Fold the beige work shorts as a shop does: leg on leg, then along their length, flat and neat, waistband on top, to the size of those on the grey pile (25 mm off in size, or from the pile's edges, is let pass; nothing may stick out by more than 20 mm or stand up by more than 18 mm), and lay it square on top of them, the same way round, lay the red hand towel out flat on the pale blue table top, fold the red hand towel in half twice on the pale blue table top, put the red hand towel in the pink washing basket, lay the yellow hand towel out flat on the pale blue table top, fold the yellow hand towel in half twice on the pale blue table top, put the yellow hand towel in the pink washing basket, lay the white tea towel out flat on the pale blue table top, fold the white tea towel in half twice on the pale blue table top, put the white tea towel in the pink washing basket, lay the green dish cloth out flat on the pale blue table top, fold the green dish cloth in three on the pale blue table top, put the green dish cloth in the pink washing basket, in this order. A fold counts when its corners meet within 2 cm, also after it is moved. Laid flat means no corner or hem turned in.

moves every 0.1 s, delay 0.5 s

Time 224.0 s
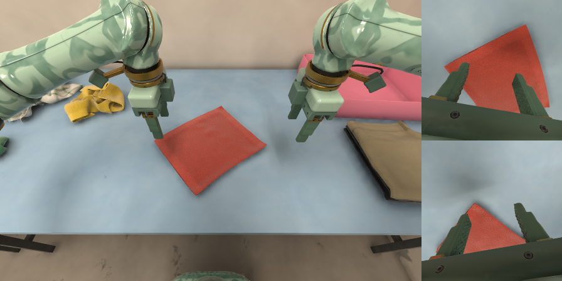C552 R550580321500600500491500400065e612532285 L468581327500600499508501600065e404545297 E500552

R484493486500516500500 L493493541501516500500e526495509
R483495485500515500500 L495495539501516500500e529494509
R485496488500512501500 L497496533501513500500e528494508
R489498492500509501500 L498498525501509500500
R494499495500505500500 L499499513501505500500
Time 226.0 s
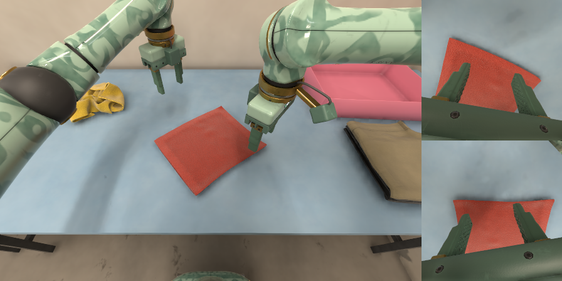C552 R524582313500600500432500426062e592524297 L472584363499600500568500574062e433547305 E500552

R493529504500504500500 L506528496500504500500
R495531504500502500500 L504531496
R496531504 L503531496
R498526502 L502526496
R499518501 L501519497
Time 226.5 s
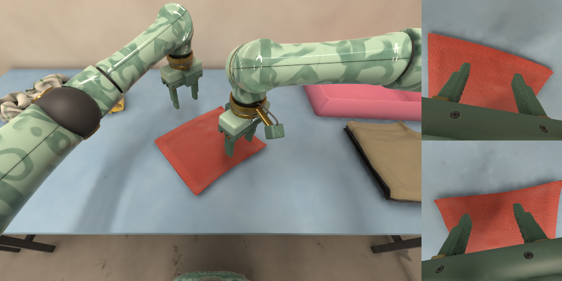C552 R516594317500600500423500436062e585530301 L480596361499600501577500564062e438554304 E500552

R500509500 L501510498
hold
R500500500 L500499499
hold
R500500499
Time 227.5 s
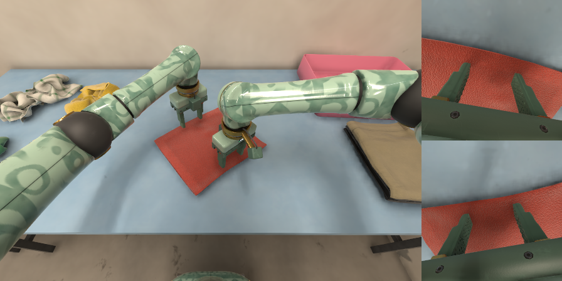C552 R513613320500600500421500439062e581543302 L483614359500600501579500561062e439564301 E500552

hold
R500500499501500500497 L499500499500500499497
R500500500
hold
hold
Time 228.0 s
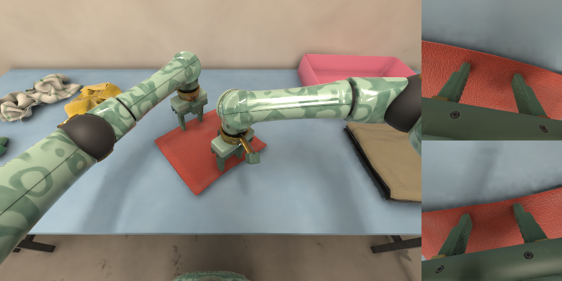C552 R512618319500600500421500439062e580546302 L483619359500600500579500561062e440566300 E500552

hold
L500500500
R500501500 L500501500
R500503500 L500502500
R500503499
R500503499 L500502500
hold
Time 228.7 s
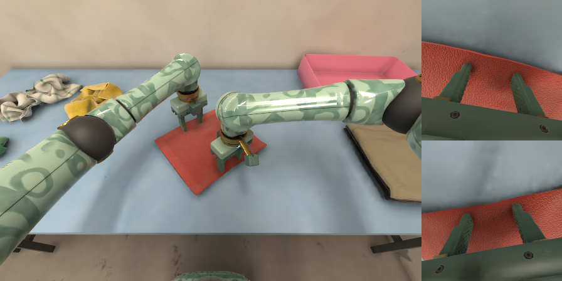C552 R512618319500600501421500439059e580546302 L483619359500600500579500561059e440566300 E500552

L500502499
R500503500 L500503499
R500503500499500500496 L500503500500500501496
hold
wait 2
R501503500500500499495 L499503500500500500494
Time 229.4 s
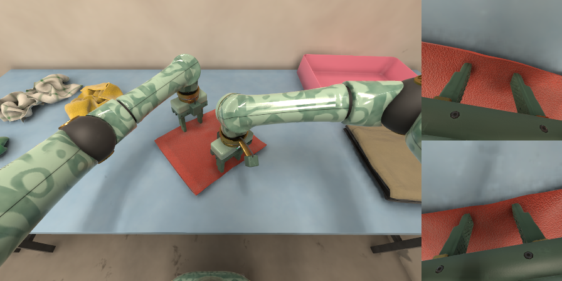C552 R512619319499600501421500439059e580547302 L483620359500600500579500561059e440566300 E500552

hold
L499503499
hold
R501502499500500500494 L499503500499500500495
hold
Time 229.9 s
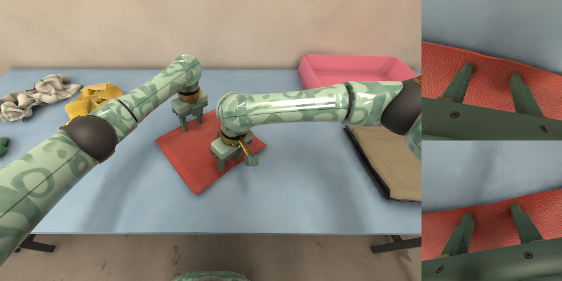C552 R512619320499600500421499439050e580547303 L483620359500600500579500561050e441566300 E500552

R500503500
R500503500500500499500
R501503500500500499495 L499503500500500500495
hold
hold
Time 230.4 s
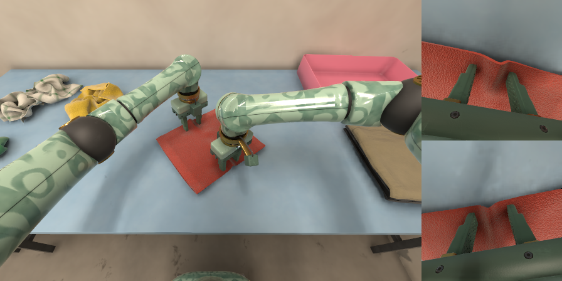C552 R512619319499600500421499439045e580547303 L483620359500600500579500561045e441566300 E500552

hold
R501503500500500500494 L499503499500500501494
hold
hold
hold
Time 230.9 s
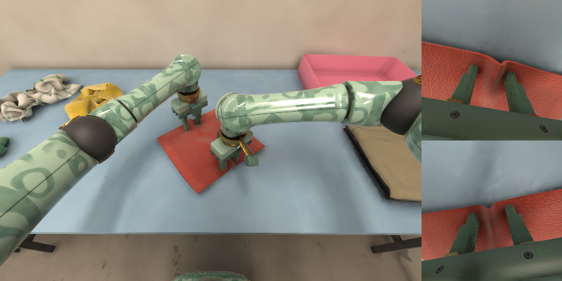C552 R512619320500600500421500439040e580547303 L483620359501600500579499561041e440566301 E500552

R500503499500501499495 L499504500500500500494
hold
L499503500
hold
R501503500500500500494 L499503500499500500494
hold
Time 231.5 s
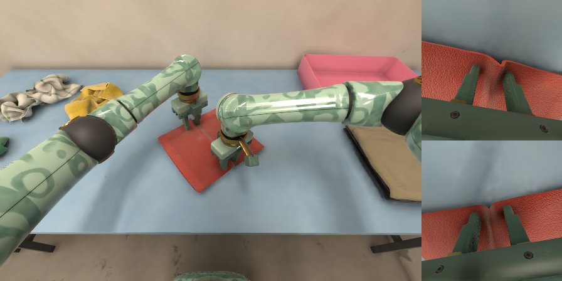C552 R512619320499600500421500439030e580547303 L483620359500600500579500561030e440566300 E500552

hold
hold
R501503500499500499494 L499503500500500501494
hold
hold
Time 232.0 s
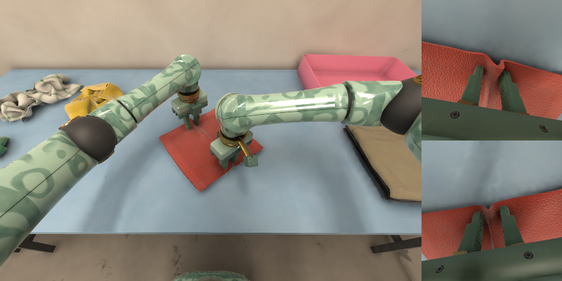C552 R512619320499600501420500439025e580547303 L483620359501600500579500561025e441566301 E500552

hold
R501503500500500500493 L499503500500500500494
hold
hold
hold
R501504500500500499494 L499504500500500500492
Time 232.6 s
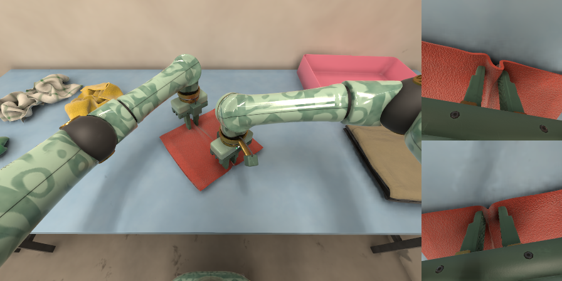C552 R512619320500600500421500439021e580547303 L483620359500600500579500561021e441566301 E500552

hold
R500503499 L499503500
hold
R500503500499500500493 L499504500500500501493
hold
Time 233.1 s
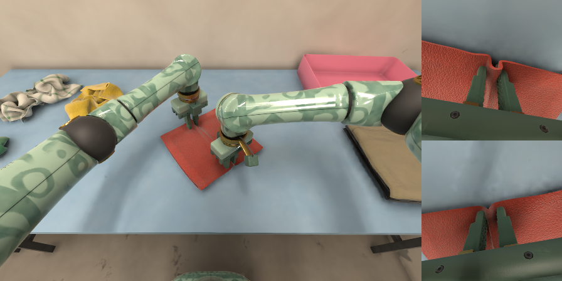C552 R512619320500600501421500439013e580547303 L483620359500600500579499561013e440566301 E500552

R501503499500500500500 L499503500
hold
R500504499500500500495 L499503500500500500495
hold
R500503499
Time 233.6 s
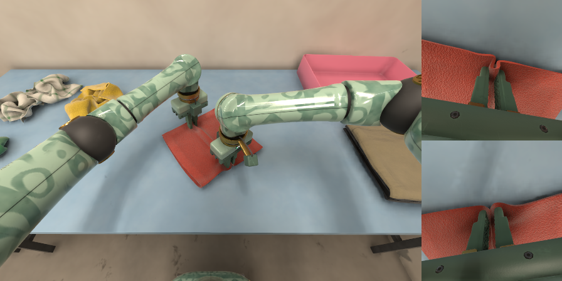C552 R512619320500600500421500439010e580547303 L483620359500600500579500561010e440566301 E500552

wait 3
L499504500
hold
hold
R501497499499501500500 L499498500499500500500
R501491499 L499492500
R500482500499502499500 L499483500500501500500
R500474500 L499475500501501499500
R500469501501500497500 L499470501502500498500
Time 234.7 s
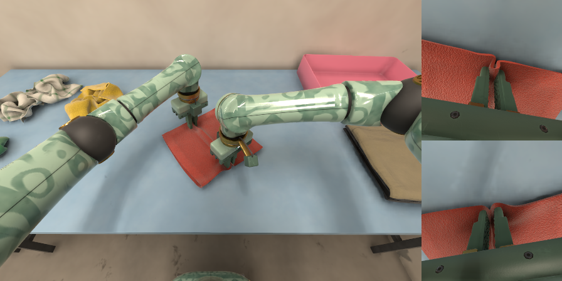C552 R512619320500600501421500439009e580547303 L483620359500600501580500561010e440566300 E500552

R501468502503498496500 L499468501503498497500
R502467503503497495500 L499467502504497496500
R502467504503497495500 L498466502504497495500
R502468504503497495500 L497468501504497495500
R502471505504497495500 L497471501504497495500
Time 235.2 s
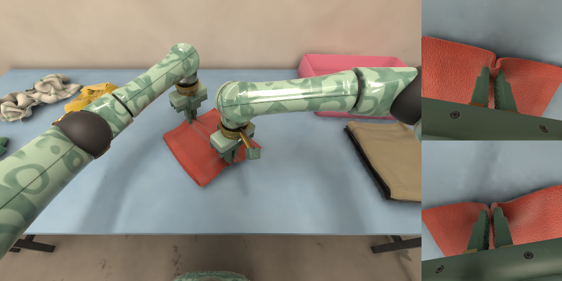C552 R512609320501600501420502440009e580539303 L483610359502600501580498560009e438563301 E500552

R502476506504497495500 L497475501504496495500
R503480506504496495500 L498480502504495496500
R505484509505492495500 L498485502505492496500
R507487513507488495500 L498487502507488495500
R509489517507486495500 L497489502508485495500
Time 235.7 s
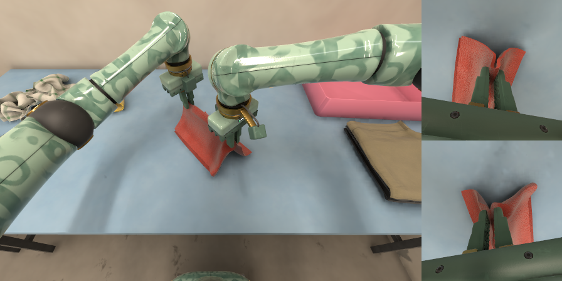C552 R513592322510599507424512436009e577525303 L482593360510599508576487563009e431558302 E500552

R511490520507485495500 L497490502508485495500
R513491523508485495500 L497491502507485495500
R515492525508485495500 L497492502507485495500
R515493526508485495500e512513499 L498493502508485495500
R514494526507485495500 L498494502508485496500
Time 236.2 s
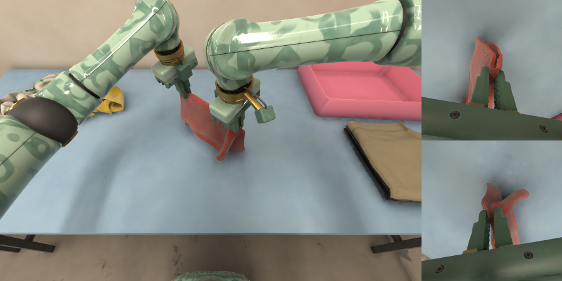C552 R516585327515597518434524428008e576520302 L481586361515597519565476572009e425557302 E500552

R512497526508485495500 L498496502508485496500
R511498526508485495500 L498498502508485496500
R510500528509486496500 L499501503509486497500
R509504531510486498500 L501503504510486498500
R508507532511486499500 L502506505511486499500
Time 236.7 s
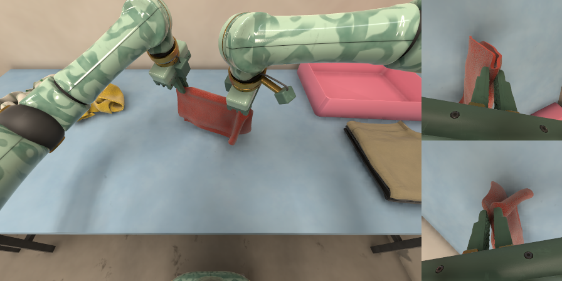C552 R523580341516592537461540417008e584525301 L479581362516591538539459583009e418559300 E500552

R507509530511487498500 L503508505511486499500
R505511523511487498500 L502510504510487499500
R502514514510488499500 L500514502509488499500
R500520504506492500500 L499520498506493500500
R500526497 L499526495503497500500
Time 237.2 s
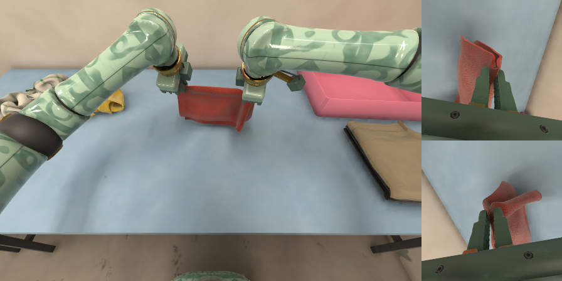C552 R528581356510584553483554417008e589532300 L480582364510584554516445582009e416562298 E500552

R500525491 L498525492500499500500
R500521487499500500500 L499520488
R500514480498500500500 L500514481498500500500
R500510474497500500500 L499510475497500501500
R500507469497500500500 L499507470497500501500
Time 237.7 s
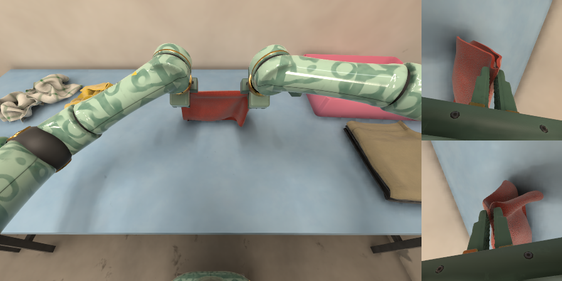C552 R529589364501575566499566425008e594543297 L480590365501575566501434575009e418569296 E500552

R499507468497500500500 L499506468497499500500
R499507469497500500500 L500507469497499500500
R500508470497500500500 L499509471497500501500
R500509471e503501498 L500510472
R500511473 L500511473498500500500
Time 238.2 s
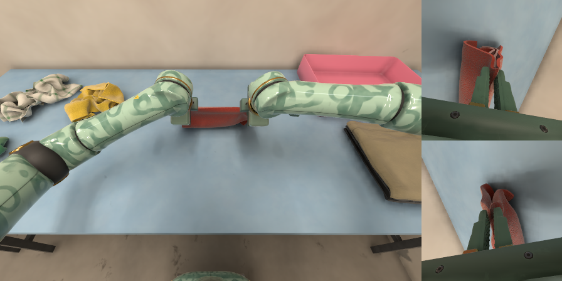C552 R530598353500577563499563423008e597548295 L480599354501577564501436577009e415576291 E500552

R500512474499500499500 L500512474
R500512474498500499500 L500513474
R499511474498500500500 L499513474498499501500
R499512474498500500500 L499513474
R500513474498500500500 L500513474498500500500
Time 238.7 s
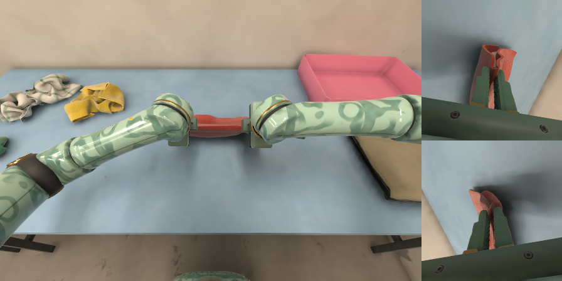C552 R529603338500579561499561421008e600549293 L480604338501579561501439579009e412581287 E500552

R500513474498500500500 L500513474497500500500
R500513473496500500500 L500513474496500500500
R499512474495500500500 L500513475496500500500
R499511479495500500500 L500511479496500500500
R500508484496500499500 L499508484496500501500
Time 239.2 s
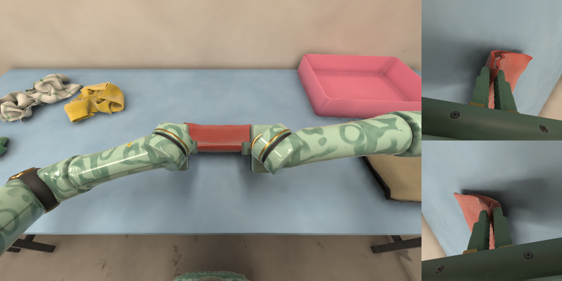C552 R529610324501581558499558419008e600554292 L480611325501581559501441581009e410586282 E500552

R500504492 L500504492
R500501497 L500502497
hold
hold
R500498498495499501510 L500498498495500500510
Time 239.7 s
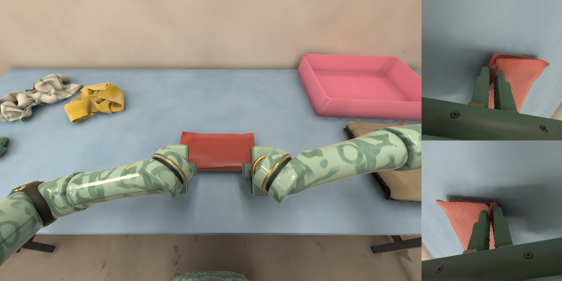C552 R529616312501585553499553415008e599558292 L480617313501584554501446584009e410591277 E500552

R499496497491499501515 L500496497490500499515
R500495496489500500500 L501495496488500499500
R500496496489500500512 L501496496489500500511
R500498496490500500500 L500498496490500500500
R500499496491500500511 L500499496491500500512
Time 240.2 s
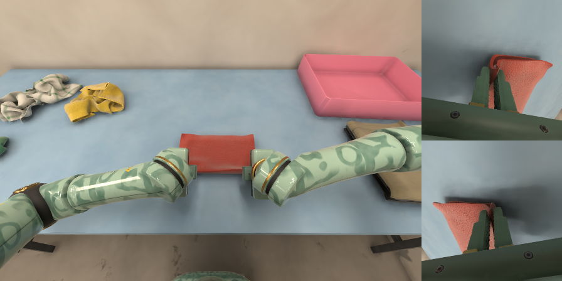C552 R529616311501586550499550414011e600557292 L480617312500586551501449586017e410591278 E500552

R500500496491500500500 L500499495491500500500
R500500495491500500512 L500499495491500500512
R500500495492500500500 L500499495491500500500
R500499495492500500512 L500499495492499500511
R500499495492500500500 L500499495492499500500
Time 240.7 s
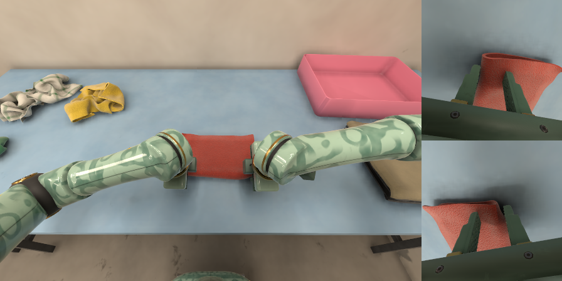C552 R529614309500594534499534406046e600553292 L480616310501594533501467594047e411587282 E500552

R500500495492500500500 L500499495492500500500
R500500496495500500500
R500500498498500500500 L500500498498500500500
hold
hold
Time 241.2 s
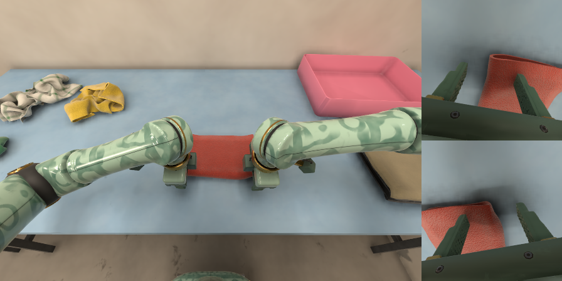C552 R529614307500598519499519402070e600551293 L480616307500598518501482598070e411583285 E500552

R501491500499500500500 L499490500499500500500
R503481500498501500500 L498481500
R506474501497501500500 L495474501497500499500
R509472502496500500500 L493472503496500499500
R512476507495500500500 L489476508496500500500
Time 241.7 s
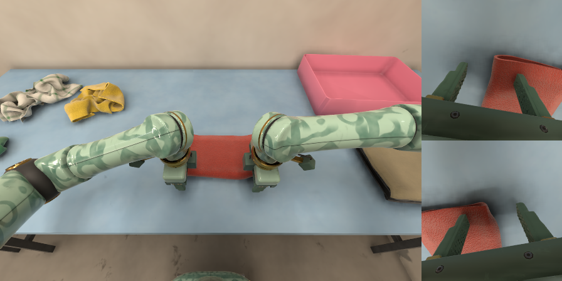C552 R529614306500599514499514401070e600551293 L480616307500599513501487599070e411582286 E500552

R514483513495500500500 L487483514495501500500e493487503
R517489522495500500500 L483488522495500500500e493493500
R519492528495500499500 L481491528495500500500e493489501
R517495527496500499500 L483494527496500500500e493487502
R514497522498500500500 L487496522498500500500
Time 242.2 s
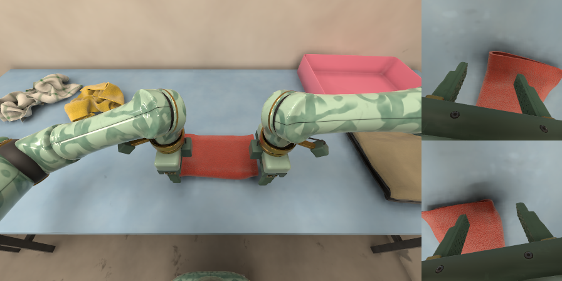C552 R533602308500600508499508400070e604542292 L477604309501600508501492600070e408570292 E500552

R508499512 L492498512
L498499504500500500500
L500500500
hold
hold
